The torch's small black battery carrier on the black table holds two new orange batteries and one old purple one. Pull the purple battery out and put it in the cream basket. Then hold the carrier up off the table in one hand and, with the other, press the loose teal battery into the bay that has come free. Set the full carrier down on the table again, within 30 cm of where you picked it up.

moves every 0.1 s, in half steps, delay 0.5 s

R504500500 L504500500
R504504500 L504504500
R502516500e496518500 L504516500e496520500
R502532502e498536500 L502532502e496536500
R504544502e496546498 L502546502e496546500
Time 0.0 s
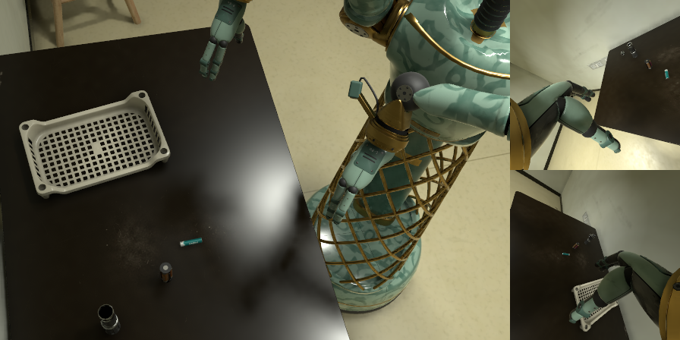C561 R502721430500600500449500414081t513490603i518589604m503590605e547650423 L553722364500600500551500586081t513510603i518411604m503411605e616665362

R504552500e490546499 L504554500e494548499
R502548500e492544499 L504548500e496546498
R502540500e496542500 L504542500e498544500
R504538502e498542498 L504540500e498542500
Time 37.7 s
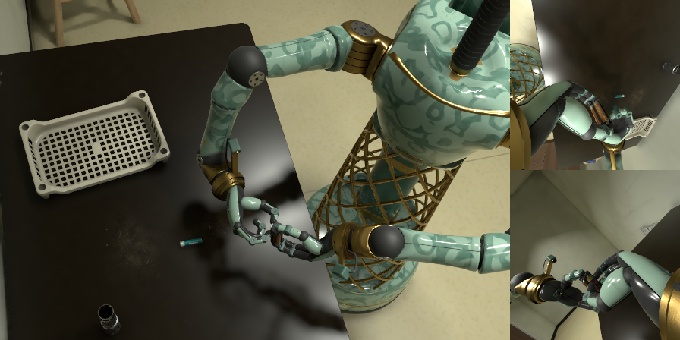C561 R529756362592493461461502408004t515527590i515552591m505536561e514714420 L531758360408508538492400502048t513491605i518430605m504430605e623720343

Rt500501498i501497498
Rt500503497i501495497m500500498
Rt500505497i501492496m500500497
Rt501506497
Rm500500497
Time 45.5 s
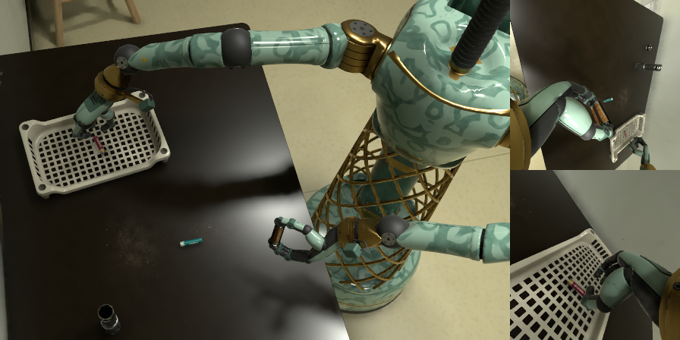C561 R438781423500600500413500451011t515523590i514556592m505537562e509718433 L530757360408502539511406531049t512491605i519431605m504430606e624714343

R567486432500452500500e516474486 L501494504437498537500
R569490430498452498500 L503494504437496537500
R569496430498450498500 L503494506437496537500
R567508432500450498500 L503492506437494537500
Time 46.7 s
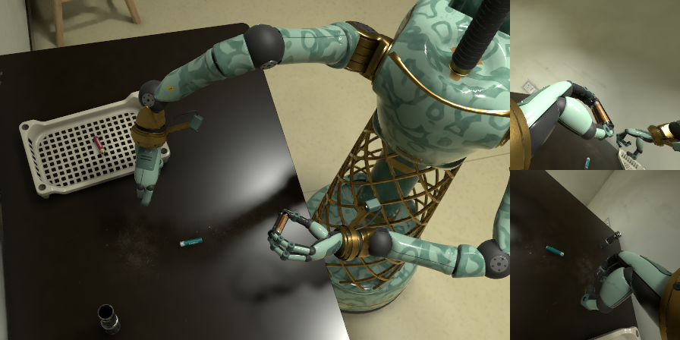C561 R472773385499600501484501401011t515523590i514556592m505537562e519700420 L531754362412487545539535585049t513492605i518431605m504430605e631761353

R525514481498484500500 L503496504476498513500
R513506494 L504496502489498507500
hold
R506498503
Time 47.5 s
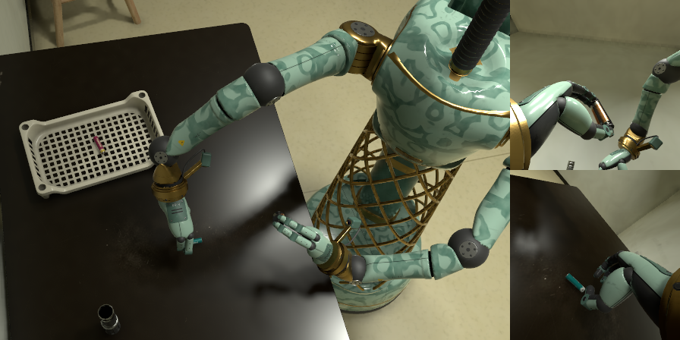C561 R487784368500600500525500403011t515523590i514556592m505537562e520712410 L531752364414483548511586550049t513492605i518431605m504430605e618758357

R504498502 L504498500
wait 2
R503516504
R501534504
R500536502
R502532502500498500500
R504524502
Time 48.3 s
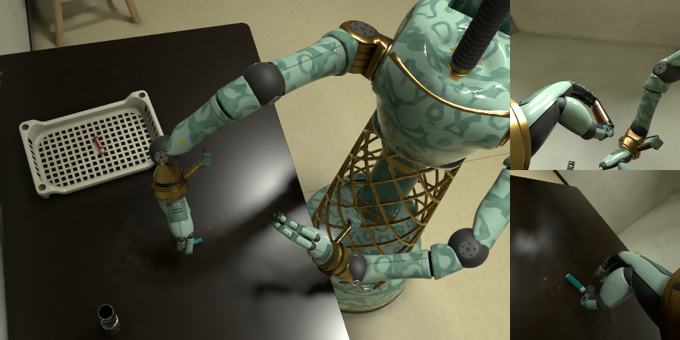C561 R487784368500600500525500403011t515523590i514556592m505537562e520712410 L531752364414483548511586550049t513492605i518431605m504430605e618758357

R506514503
R506506503
hold
hold
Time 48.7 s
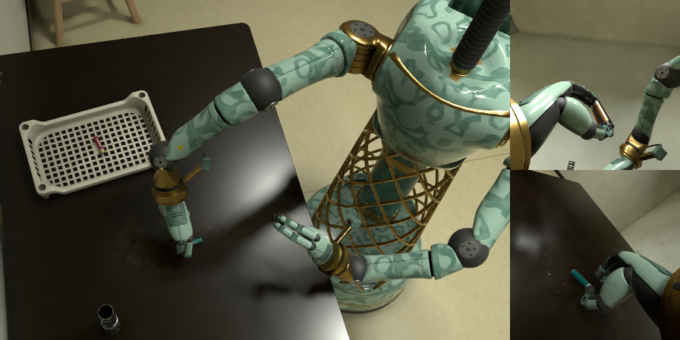C561 R486790368500600500525500403011t515523590i514556592m505537562e519717410 L531752364414483548511586550049t513492605i518431605m504430605e618758357

hold
Rt500505500i501495500
hold
Ri501495500
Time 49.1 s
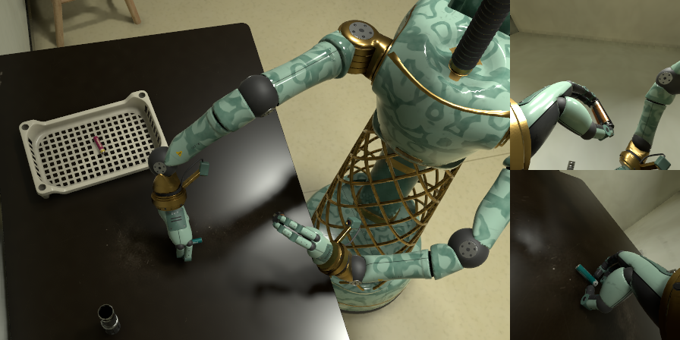C561 R486794368500600500525500403011t515523590i514556592m505537562e519721410 L531752364414483548511586550049t513492605i518431605m504430605e618758357

Ri500495500
Rt500501500i500495500
Rt500501500i500495500
Rt500498499i500499499
Rt500501498i500498498m500500499
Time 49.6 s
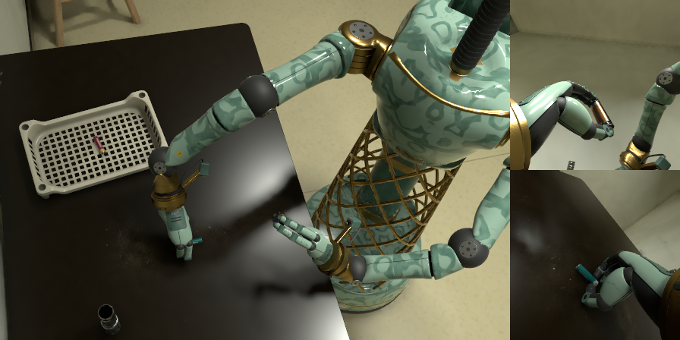C561 R486794368500600500525500403005t515527591i515552592m505537562e519721410 L531752364414483548511586550049t513492605i518431605m504430605e618758357

Rt500504497i501496497m500500497
hold
R506494503t501504499i501496499m500500497
R506486503m500500497e495496507
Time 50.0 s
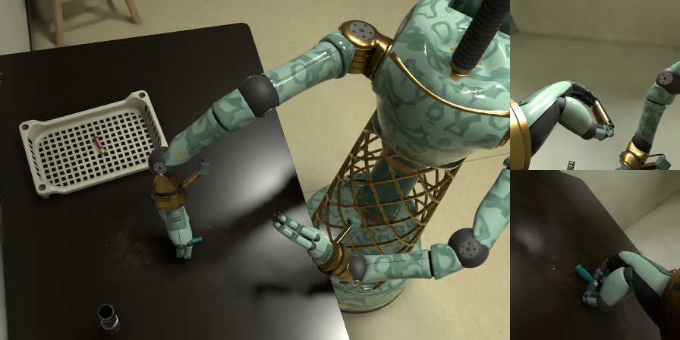C561 R486794368500600500525500403002t515528591i515548592m505537562e519721410 L531752364414483548511586550049t513492605i518431605m504430605e618758357

R506482503t501504499e498494504
R504480502t500505499i500495498m500500497e500498498 Lt501468493m500511498
R504482502e500498502
R506482503e500498498
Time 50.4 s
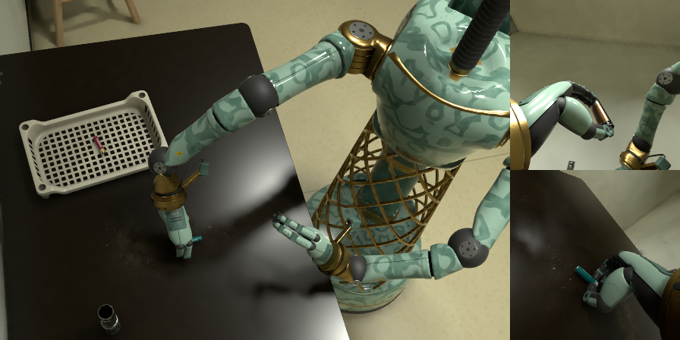C561 R486794368500600500525500403001t515528589i516546591m505537559e519721410 L531752364414483548511586550049t513492605i518431605m504430605e618758357

R506474503t501505498m500500498e502490498
R506462503
R508444503500502496500
R510424503503506492500
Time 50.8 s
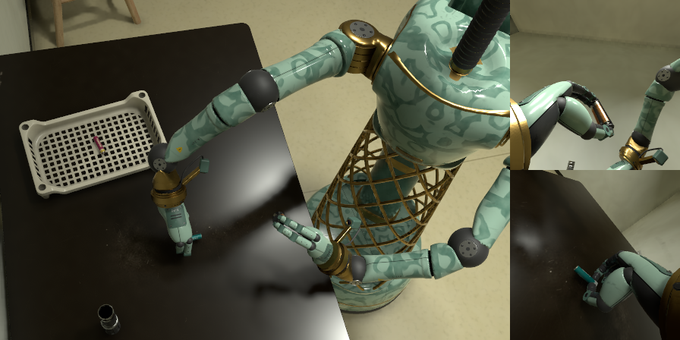C561 R486791368500600500525500403001t515528590i516546592m506537556e518718410 L531752364414483548511586550049t513492605i518431605m504430605e618757357

R517420506506516483500
R529434510508528467500
R533452512509536457500
R533468512512540453500
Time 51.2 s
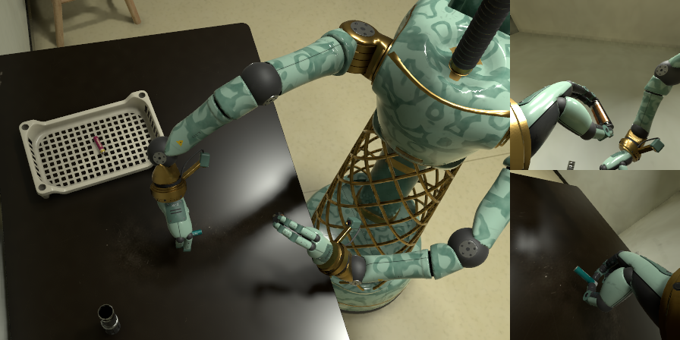C561 R486785368500600500525500403001t515528590i516546592m506537554e519713411 L531752364414483548511586550049t512492605i518431605m504430605e618757357

R535476512512540453500
R537480513512538455500
R536482515512538455500
R536482515510540455500 Lt503468493i499519497
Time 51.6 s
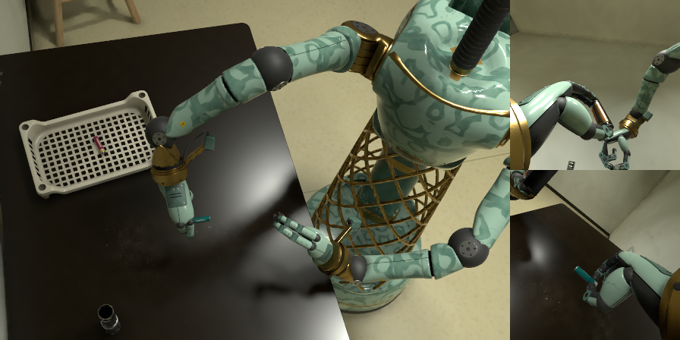C561 R491769369519598503510501400001t515528590i516546592m506537554e522704412 L531752364414483548511586550049t512492605i518431605m504430605e618757357

R536482515510540453500e498488514
R536482517512538453500e498488514
R538484515512538455500e503486510
R541484513512538455500
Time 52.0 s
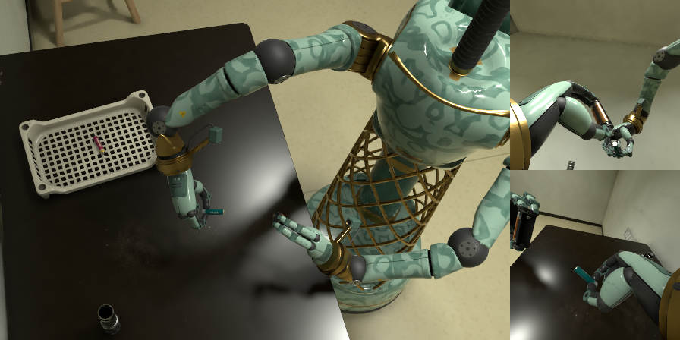C561 R498763372552586500482511402001t515528590i516546592m506537554e523700413 L531752364414483548511586550049t512492605i518431605m504430605e618757357

R547486510511536457500
R556490503509530463500
R555496493507522475500
R546502486503510488500
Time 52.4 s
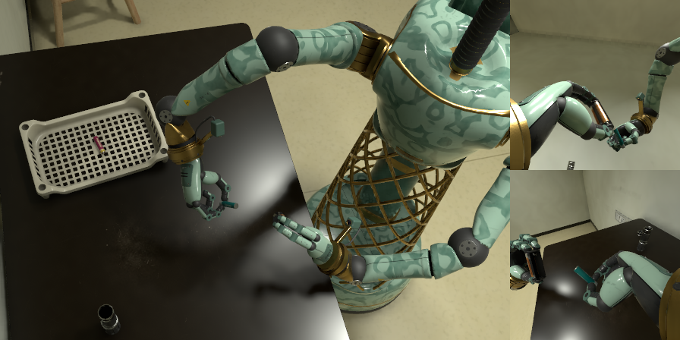C561 R507759374576563486460528413001t515528590i516546592m506537554e524696416 L531752364414483548511586550049t513492605i518431605m504430605e618757357

R532504488
R515502496
hold
hold
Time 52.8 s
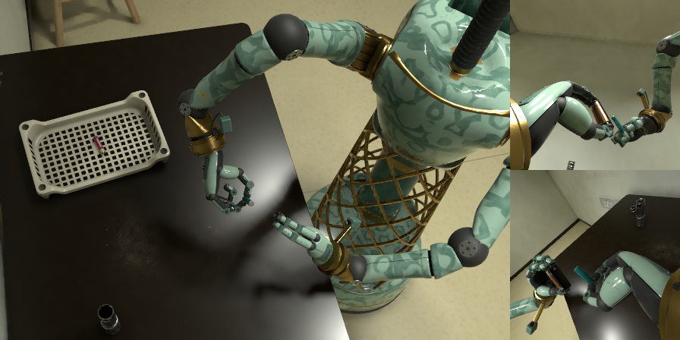C561 R516756375586542470451546426001t515528590i516546592m506537554e527690417 L531752364414483548511586550049t513492605i518431605m503430605e618757357

hold
R515504496499502496500
R526506489499504494500
R526506489501502494500
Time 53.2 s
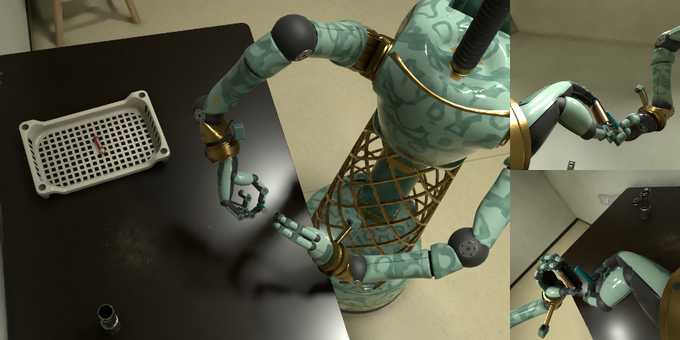C561 R522756372586538466450550429001t515528590i516546592m506537554e530689416 L531752364414483548511586550049t513492605i518431605m503430605e618757357

R521504491500502496500
R517500492
R513496494
R508494497498500500500
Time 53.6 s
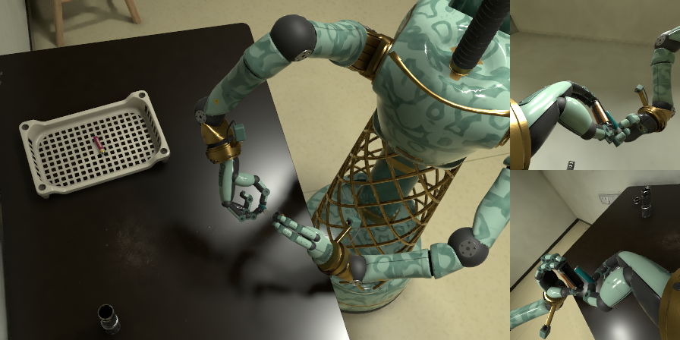C561 R524757371587536465451550429001t515528590i516546592m506537554e530689416 L531752364414483548511586550049t513492605i518431605m503430605e618757357

R504494497498502498500
R502494496498502498500
R504496497497502496500
R506498499495504493500 L504498502
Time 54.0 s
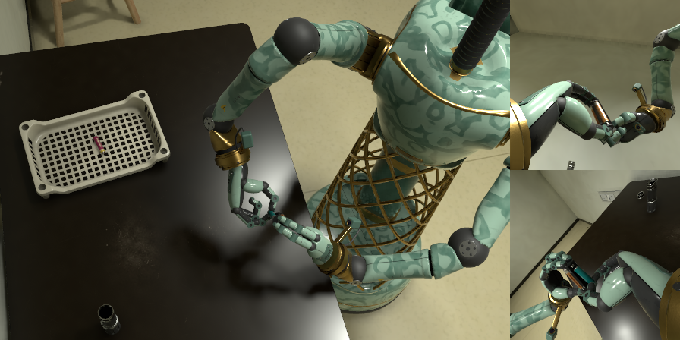C561 R528757369587534464451551430001t515528590i516546592m506537554e531689414 L531752364414483548511586550049t513492605i518431605m503430605e618757357

R506498499493508491500 Lt503467492i500521496
R508500499493508489500
R508502499493508489500
R508502499493506491500
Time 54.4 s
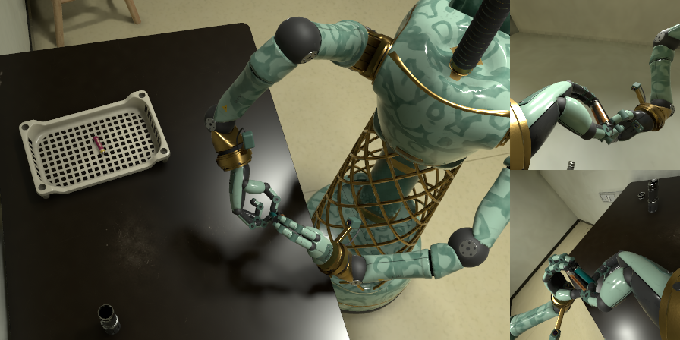C561 R528756368587532463451551430001t515528590i516546592m506537554e531688414 L531752364414483548511586550049t513492605i518431605m503430605e618757357

R508500499495504493500
R508500501
hold
hold
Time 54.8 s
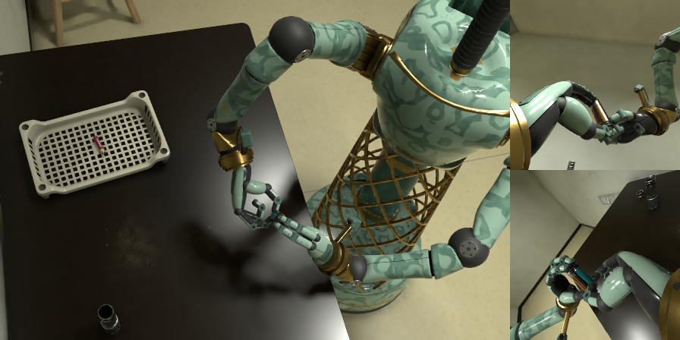C561 R529756367587523457451551429001t515528590i516546592m506537554e529690415 L531752364414483548511586550049t513492605i518431605m504430605e618757357

Rt501504499i501496498m500501499
Rt500501500i500499500m500500499
Rt500499500i500501500m500499500
Rt500498500i500502500m500499501
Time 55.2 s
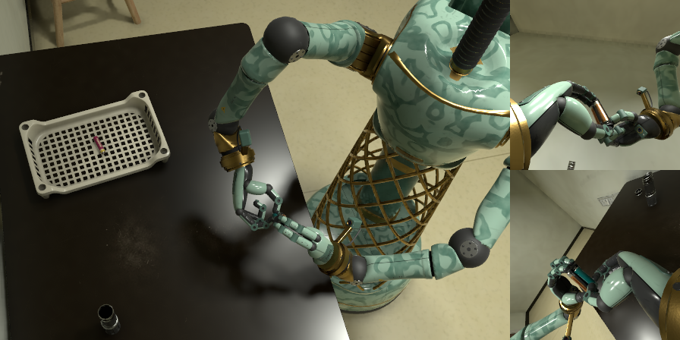C561 R529756367587518454451551429000t515528590i516546592m506537554e527691416 L531752364414483548511586550048t514492605i518431605m504430605e618757357

Rt500497500i499504500
Rt500497500
Rt500497500
Rt500497500i499503501
R502500500
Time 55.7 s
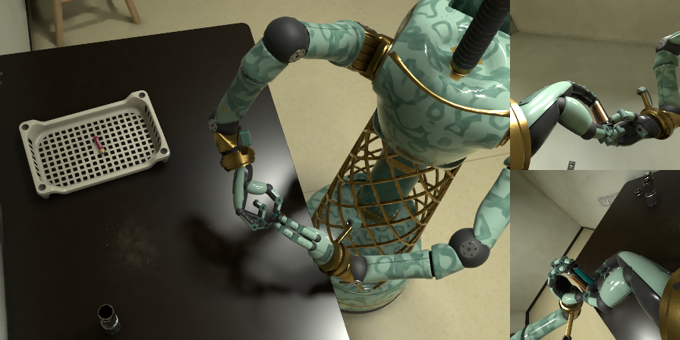C561 R529756367587518454451551429001t514528590i516546591m506537553e527691416 L531752364414483548511586550048t513492605i518431605m504430605e618757357

R496494503498500500500t500501500
R489488507496500501500t500503500i499503501
R487488506m500500504
R489490505498500502500m500500505
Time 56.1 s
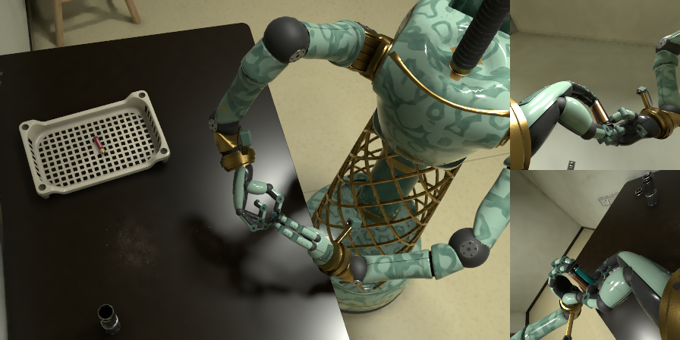C561 R529756367587518454451551429005t514525590i515549591m506537554e527691416 L531752364414483548511586550049t513492605i518431605m504430605e618757357

R496494503m500500505
Rt500500501m500500505
hold
hold
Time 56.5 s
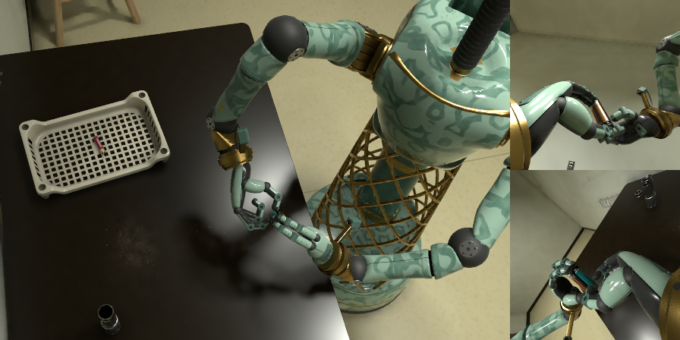C561 R528755367587518453451550428007t514525590i515551592m506537554e527691417 L531752364414483548511586550049t513492605i518431605m504430605e618757357

hold
Rt500504500i500496500
Ri501495500
Rt501504500i501495500
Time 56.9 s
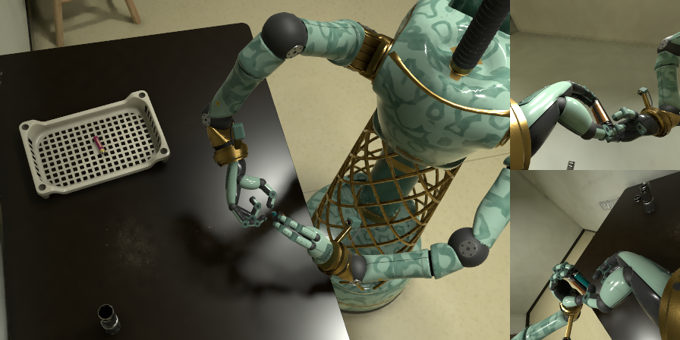C561 R526754368587518453451549428006t514526590i515553592m506536560e526691418 L531752364414483548511586550049t513492605i518431605m504430605e618757357

Rt501503500i501495500
Rt500502500i500495500
Rt500503500i501495500
Rt499504499i500497499
Ri500498499
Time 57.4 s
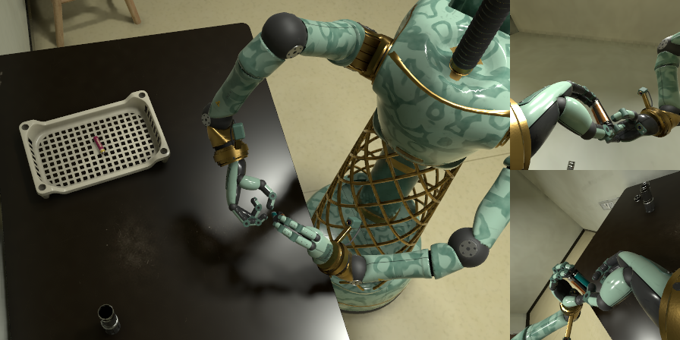C561 R526754368587518453451549428001t514529591i515549592m506536562e526691418 L531752364414483548511586550049t513492605i518431605m504430605e618757357

Rt500504500
R506500499t501501499i501498499
R510500497t501501499i501497499m500500498
R510500497t501501498i501496498
R510500497t500502499m500500497
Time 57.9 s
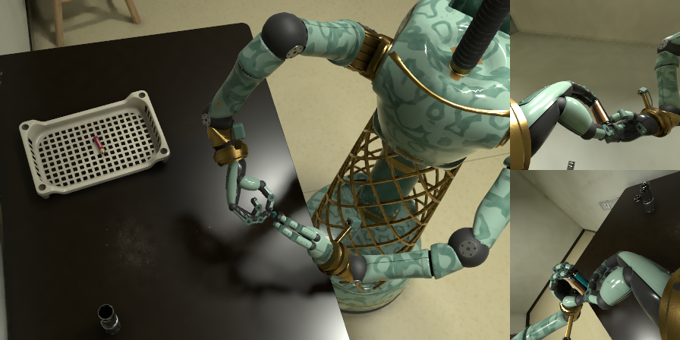C561 R526754368587518453451549428000t514533591i516543592m506536562e526691418 L531752364414483548511586550049t513492605i518431605m504430605e618757357

R510500497
R510502497t501505498i501495497
R508502497t502512493i502489492m500500498
R506500499498500498500t503518488i502484487m500500498
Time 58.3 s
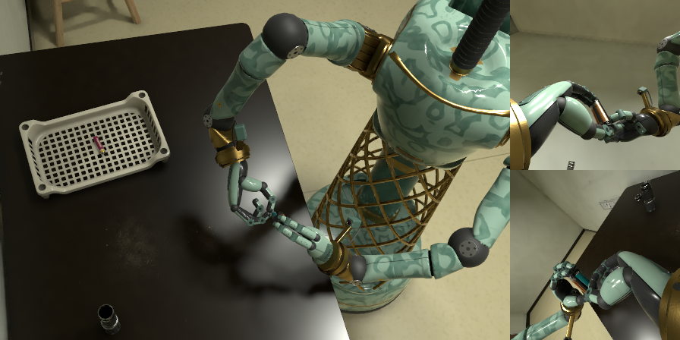C561 R527754367587518453451549428000t515533590i517543592m506536561e527690418 L531752364414483548511586550049t513492605i518431605m504430605e618757357

R506498501m500500497
R506498501500500500500i503485488
Rm500500498
R502500502m500500498
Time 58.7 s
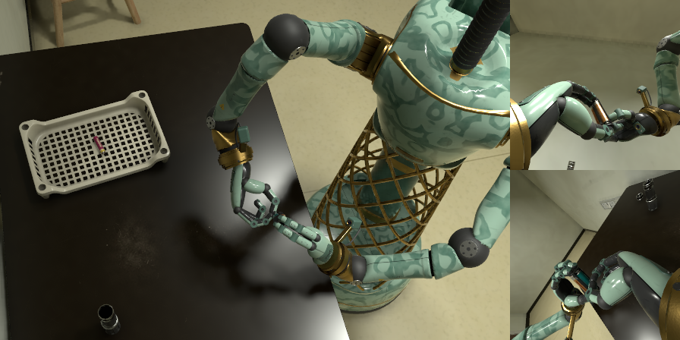C561 R528754367587518453451549428000t515534590i518541591m506536558e527690417 L531752364414483548511586550049t513492605i518431605m504430605e618757357

R484496512m500501498
R465492520 Lt501467492i499521496
R459490523t504517488m500501499
R467492520t504514492i503488491m500500498
